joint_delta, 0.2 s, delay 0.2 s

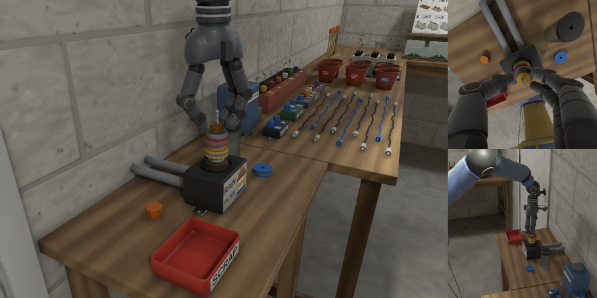R joints 135 9 -125 105 -56 36 -73, 699 55 175, 0 -3 -100, -24 -97 3, 33, tips 0 -28 176, 15 27 178, -15 27 178. Torso joints 515. Camera 272 492 398, 61 -67 -42, -73 -68 2

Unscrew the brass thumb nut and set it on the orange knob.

R456527554486432488942500t500500500i500500500m500501500
